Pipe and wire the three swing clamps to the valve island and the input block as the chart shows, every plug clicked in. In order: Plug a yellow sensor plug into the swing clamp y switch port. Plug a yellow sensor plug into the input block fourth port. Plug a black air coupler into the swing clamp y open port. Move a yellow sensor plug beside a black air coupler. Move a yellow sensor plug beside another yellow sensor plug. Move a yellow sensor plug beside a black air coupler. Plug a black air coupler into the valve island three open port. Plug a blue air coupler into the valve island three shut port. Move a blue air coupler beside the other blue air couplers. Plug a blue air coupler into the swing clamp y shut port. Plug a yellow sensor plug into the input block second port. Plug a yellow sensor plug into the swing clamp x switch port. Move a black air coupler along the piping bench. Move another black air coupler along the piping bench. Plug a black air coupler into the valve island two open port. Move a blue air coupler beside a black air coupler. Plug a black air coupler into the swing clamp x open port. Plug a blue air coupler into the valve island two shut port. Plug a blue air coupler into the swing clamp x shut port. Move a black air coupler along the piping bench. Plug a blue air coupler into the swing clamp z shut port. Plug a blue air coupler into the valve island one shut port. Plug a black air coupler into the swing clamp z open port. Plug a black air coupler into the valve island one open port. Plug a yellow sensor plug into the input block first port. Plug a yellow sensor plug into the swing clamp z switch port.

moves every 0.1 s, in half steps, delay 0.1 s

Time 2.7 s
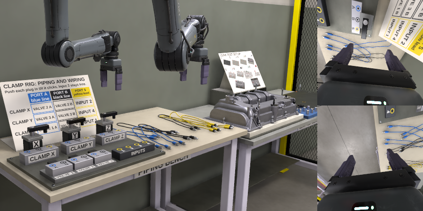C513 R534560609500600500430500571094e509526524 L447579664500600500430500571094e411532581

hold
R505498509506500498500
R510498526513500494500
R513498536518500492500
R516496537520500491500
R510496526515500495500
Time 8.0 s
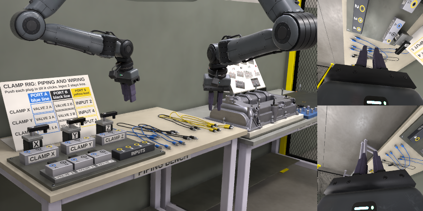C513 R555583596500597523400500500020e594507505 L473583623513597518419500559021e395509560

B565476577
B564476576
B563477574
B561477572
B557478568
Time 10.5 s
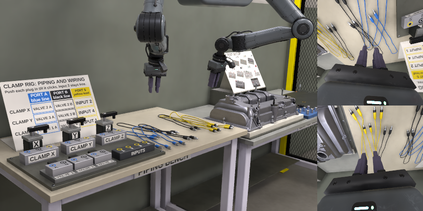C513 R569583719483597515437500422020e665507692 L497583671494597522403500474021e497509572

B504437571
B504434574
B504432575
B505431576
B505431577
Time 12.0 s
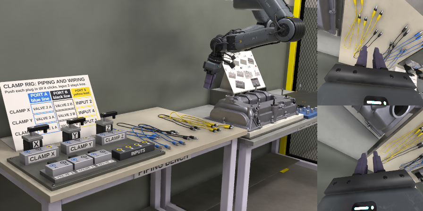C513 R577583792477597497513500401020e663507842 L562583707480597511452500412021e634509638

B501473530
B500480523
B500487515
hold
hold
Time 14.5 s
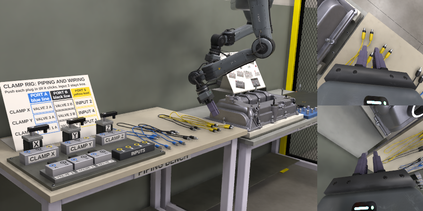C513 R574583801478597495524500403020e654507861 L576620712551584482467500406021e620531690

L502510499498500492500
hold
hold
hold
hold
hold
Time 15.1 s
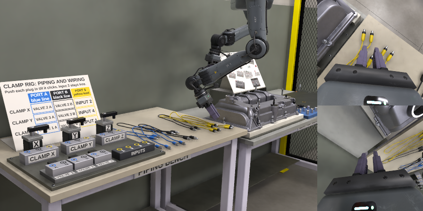C513 R574583801478597495524500403020e654507860 L576623712557580480467500406021e615531692

hold
L518510492499500496500
L538518486497500490500
L549522482495500485500
L548524481495500485500
L537522484497502490500
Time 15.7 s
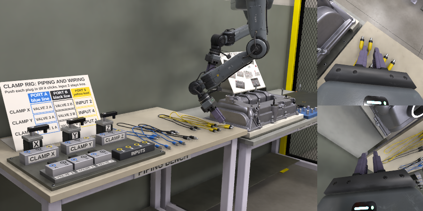C513 R574583801478597495524500403020e654507860 L585627709564574478467500406021e616531692

L526522490498502494500
L513522496
L504520501499500498479
L502512499
L500506500
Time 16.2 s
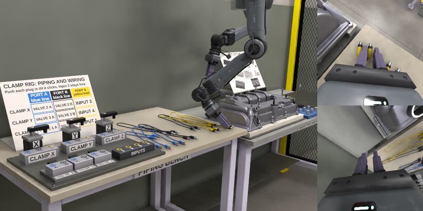C513 R574583801478597495524500403020e654507860 L590633707567571476466500406021e614532694

hold
hold
hold
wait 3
L501498502
L501494502501500502500
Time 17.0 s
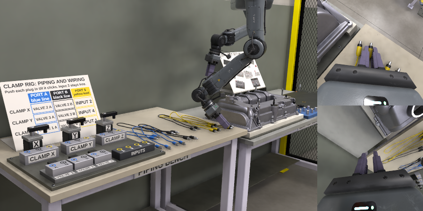C513 R574583801478597495524500403020e654507860 L590633707567571476466500406012e613532694

L502476499502500508500
L501458497504500513500
L499452503507500517500
L492452509508502518500
L481454519510508520500
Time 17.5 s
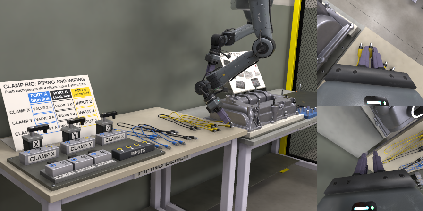C513 R574583801478597495524500403020e654507860 L590625707560577479466501406012e624530689

L471460528515514522500
L463464537518518524500
L460466538518520524500
L458466540518518524500
L458464540519518526500
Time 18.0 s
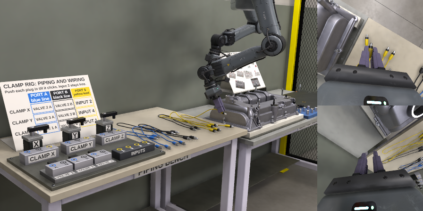C513 R574583801478597495524500403020e654507860 L582614715539591484453505412012e632527683

L458464540519520526500
L458466540518520524500
L459466542518518524500
L461464542520518523500
L460462540520518523500
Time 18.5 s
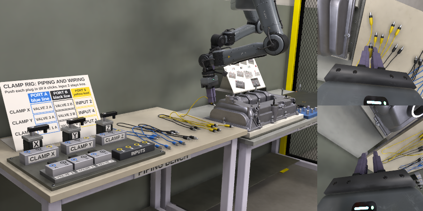C513 R574583801478597495524500403020e654507860 L570604727514599496436506423012e633525678

L459462542519518526500
L459464542519520526500
L461464542518520524500
L468468537515516520500
L475476527511512515500
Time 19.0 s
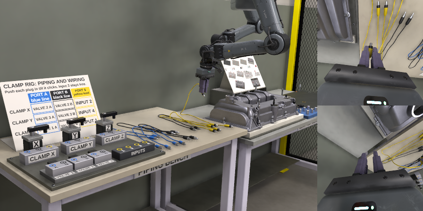C513 R574583801478597495524500403020e654507860 L559594739492599514422502437012e632525675

L486486515507506508500
hold
hold
hold
hold
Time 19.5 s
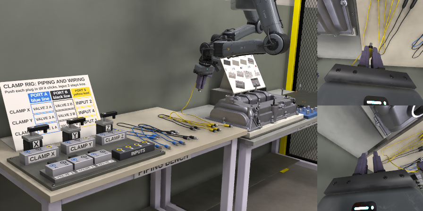C513 R574583801478597495524500403020e654507860 L555590743486597519419500442012e632525674

hold
hold
B500505495
B500514487
B500524478
B501533470
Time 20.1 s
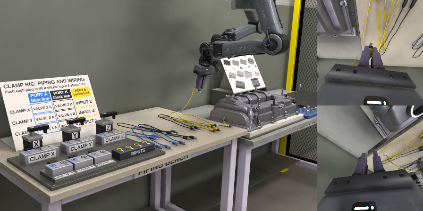C513 R575583800478597495522500402020e656507857 L555590742486597520418500443012e630525671

B501541462
B501548455
B502554449
B503559444
B503563440
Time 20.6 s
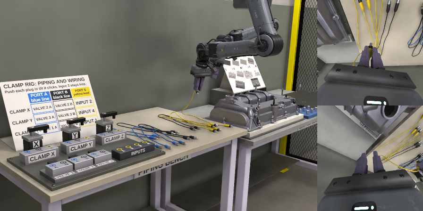C513 R579583782477597499506500400020e668507826 L550590727489597521410500456012e613525647

B503565438
L500498500502500499500 B503567437
B503566438
L500500500 B503564439
B503561442
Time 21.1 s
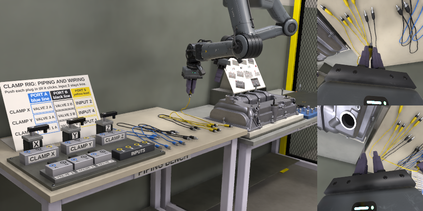C513 R580583754478597504482500402020e677507776 L539590708495597524402500479012e582525615

B502557446
B502552451
B501545458
B501537465
B500528473
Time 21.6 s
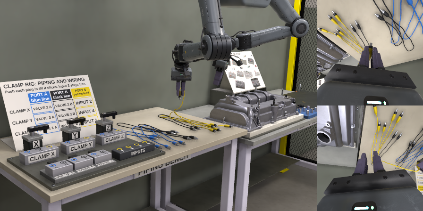C513 R575583731479597509463500407020e675507734 L526590694500597525400500499012e550525595

B500519481
B500510490
hold
hold
hold
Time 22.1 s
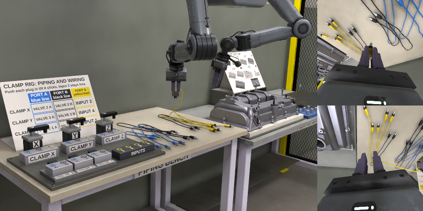C513 R573583725479597510457500410020e672507721 L521590691501597525400500505012e539525590

hold
hold
hold
hold
hold
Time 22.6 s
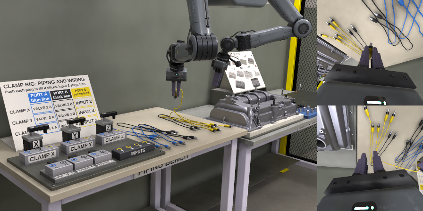C513 R573583725480597510457500410020e672507721 L522590691501597525400500505012e539525590

R501510497498500494500
R503524497496498487500
R505538496491496480500
R508548493490496474500
R509554489488496470500
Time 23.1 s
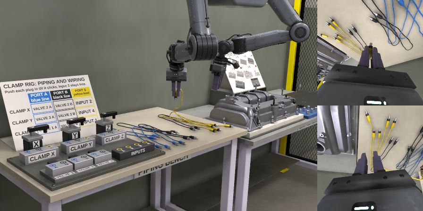C513 R574589724491599505459501409020e668512711 L521590691501597525400500505012e539525590

R508554493488496468500
R508554491486496469500
R508554491486496469500
R508552491488496468500
R508552491488496468500
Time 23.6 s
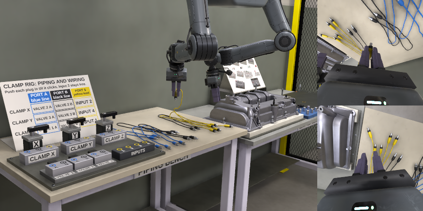C513 R577605721521597493463501407020e650523701 L521590691501597525400500505012e539525590

R510552491488496468500
R508552493488496468500
R506550494488496470500
R506544494490496474500
R506532494491496480500
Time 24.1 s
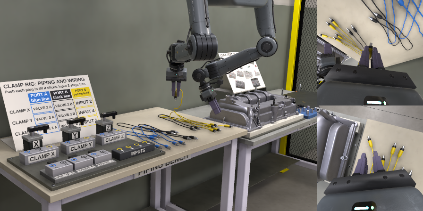C513 R579619719550585483467501405020e631530705 L521590691501597525400500505012e539525590

R503520497494498487500
R502510499498500492500
R500502500499500498500
R500500500
hold
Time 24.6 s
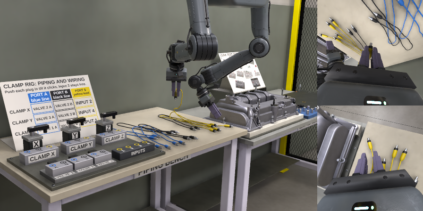C513 R580623719557580481469500405020e622532708 L521590691501597525400500505012e539525590

hold
hold
hold
hold
R517508493500494494500
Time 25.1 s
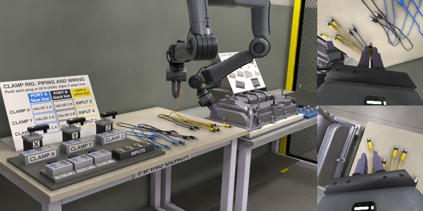C513 R580623719557580481469500405020e622532708 L521590691501597525400500505012e539525590

R534518487498490488500
R541522485496488487500
R541522485496486487500
R534522489496488489500
R523522493498494492500
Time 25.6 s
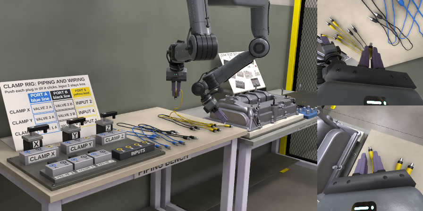C513 R589628715567573486479500402020e622532710 L521590691501597525400500505012e539525590

R511522496499498496500
R506520498500500500480
R502514499500500500500
hold
hold
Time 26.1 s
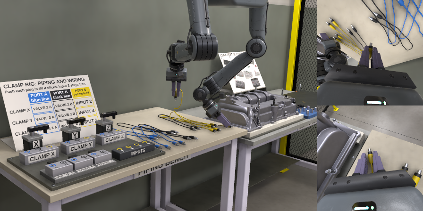C513 R592633714570570486481500402020e619532711 L522590691501597525400500505012e539525590

hold
hold
hold
hold
R500498500
R500494500501500502500
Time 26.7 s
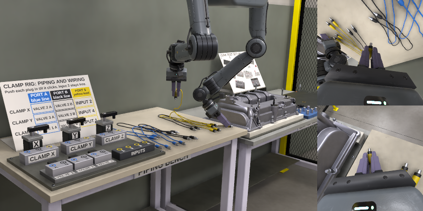C513 R592633714569571486481500402012e618532711 L521590691501597525400500505012e539525590

R500476500502500508500
R502456499502500514500 L499500498
R500448500504500518500 L494496489500492500500
R497446505507502521500 L487490479503484501500
R490448509510506524500 L480482469505476503500
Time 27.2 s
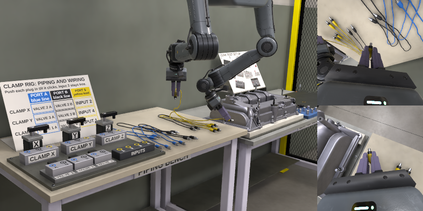C513 R591623715560579488480501402012e630530708 L521590690500597525400500501012e539524589

R486448517511510528500 L477478459504470501500
R479450521512514530500 L473478454504468501500
R480450523514514531500 L475478453505468503500
R480450523516514531500 L472478452505468503500
R480448523514514531500 L472478452505466503500
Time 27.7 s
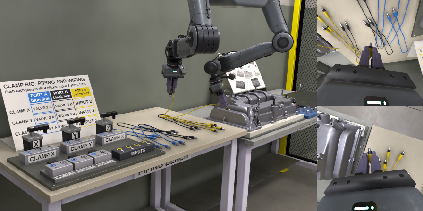C513 R587609720535594494469505405012e648524705 L514583678491596528404499472012e538517576

R481448525514514531500 L473478454505466503500
R478448524514514531500 L470478453505468503500
R479448526514514531500 L473478454504468501500
R481448525514514531500 L474480456504468501500
R481446525514514531500 L478484465503474503500
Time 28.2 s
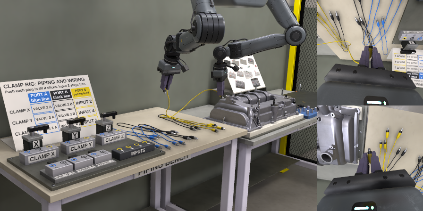C513 R581594727505600504454506411012e662516706 L506577665481594528418500443012e540508565

R479446526514514531500 L484490476503484503500
R477446526514512531500e541454604 L492496488501492502500
R478446524514512531500e529452625
R484452524512512526500e515462600 L501500502
R490464514508510518500e504476560
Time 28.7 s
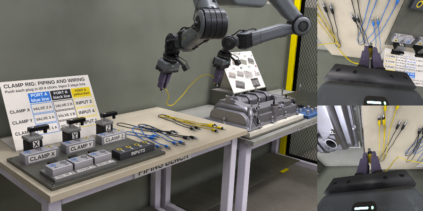C513 R575579734477596518442502418012e674504728 L504575661476593527424500435012e542504562

R495480510506504511500e501488529
Re500496508
hold
hold
hold
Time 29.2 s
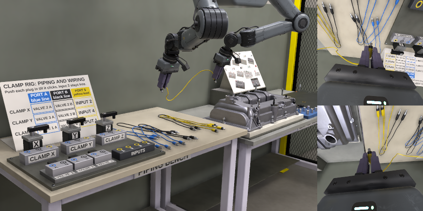C513 R574575735472593522440500420012e675501736 L504575660476593527424500435012e542504562

hold
hold
hold
hold
hold
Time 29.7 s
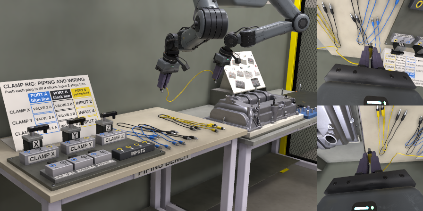C513 R574575735472593522440501420012e675501736 L504575660476593527424500435012e542504562

hold
hold
hold
hold
hold
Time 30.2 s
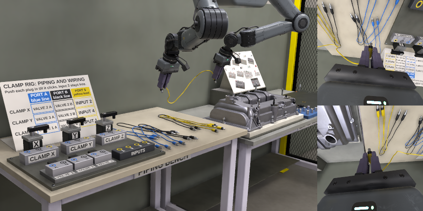C513 R574575735472593522440501420012e675501736 L504575660476593527424500435012e542504562

hold
hold
hold
hold
hold
hold
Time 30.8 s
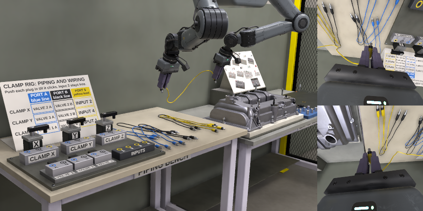C513 R574575735472593522440501420012e675501736 L504575660476593527424500435012e542504562

hold
B499506500
B497514499
B495523499
B493531498
B491538498
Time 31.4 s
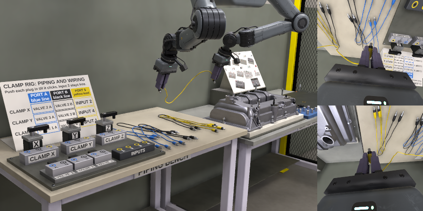C513 R572575730472593522440501420012e672501731 L501575656476593527424500435012e539504557

B490545498
B489551497
B487556497
B486560497
B486562497
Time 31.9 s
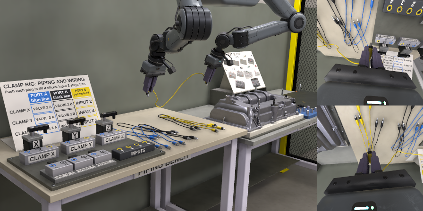C513 R558575707472593522439501421012e659501707 L487575633477593528424500436012e524504534

B486565496
B485566496
B485566496
B485566497
B486564497
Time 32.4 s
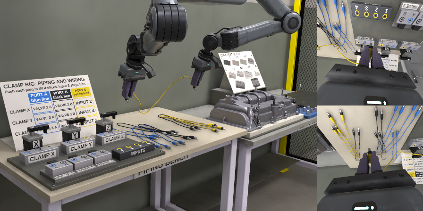C513 R540575675472593523438500422012e640501674 L468575602477593528423500437012e503504503

B487561497
B487556497
B488552497
B490546497
B491540498
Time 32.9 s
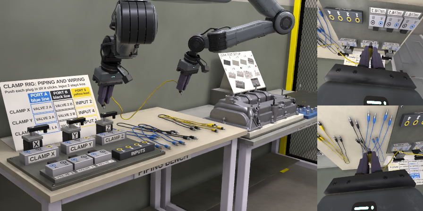C513 R523575647473593523437500422012e623501644 L449575574477593528422500438012e484504475

B493533498
B494525498
B496517499
B498509500
hold
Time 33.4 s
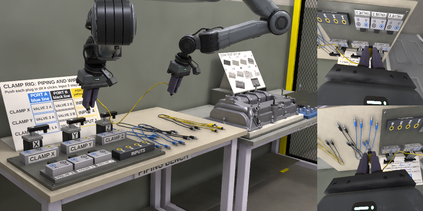C513 R514575632473593523436501423012e614501629 L440575560478593528421500438012e474504460

hold
hold
hold
hold
hold
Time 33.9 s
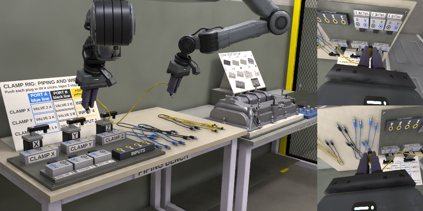C513 R513575632473593523436501423012e614501629 L440575560478593528421500438012e474504460

hold
hold
hold
R489508493503498503500 L495506518503504501500
R476518484507494508500 L492512540508510504500
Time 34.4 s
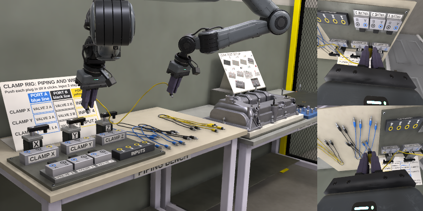C513 R513575632472593523436501423012e614501628 L440575560478593529421500439012e473504460

R463526476511490515500 L484516564513516507500
R454534466512486519500 L482522581516520505500
R444540461514484523500 L479526595519524507500
R438544457514484525500 L477528601519526509500
R440546456515482522500 L478528603519526509500
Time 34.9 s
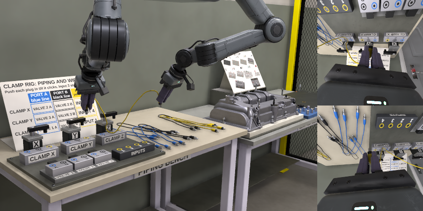C513 R501584623454584529446500416012e608509621 L434582582478587545411502454012e469514469

R445546459515484520500 L480528603521526508500
R458546467510488518500 L479528601521526508500
R472548477506492513500 L480528596519526507500
R486550488504494507500 L482534583516522505500
R491552492501496504500 L486540563512516505500
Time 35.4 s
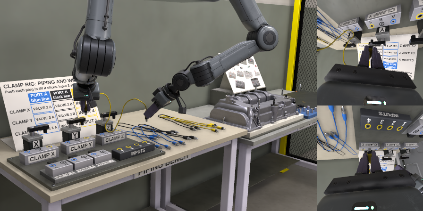C513 R489598614438572531456501410012e599517614 L428590609485575564403501477012e459525487

R497556497 L494546540508510504500
R500556500 L496552522505506503500
R502548499 L500558508
R502536499 L499560503
R500518500 L499552498
